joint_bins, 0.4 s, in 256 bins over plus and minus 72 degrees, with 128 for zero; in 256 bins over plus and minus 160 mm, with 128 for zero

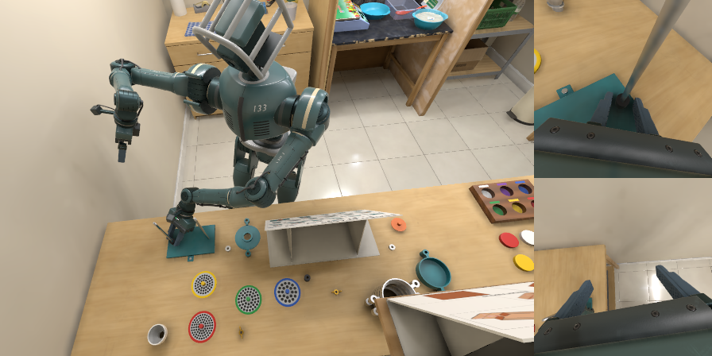R joints 125 80 -102 133 -101 109 98, 360 -388 318, 31 -40 -86, -79 -61 0, 110. L joints 70 -12 -109 65 -155 60 92, 530 -170 28, 71 -19 -68, -26 -97 0, 36. Torso joints 414. Base. Camera 688 371 983, -49 -27 -83, -41 91 -6

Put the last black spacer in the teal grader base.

128 128 128 128 128 128 128 255 134 134 129 149 129 141 134 84 129 128 128 128
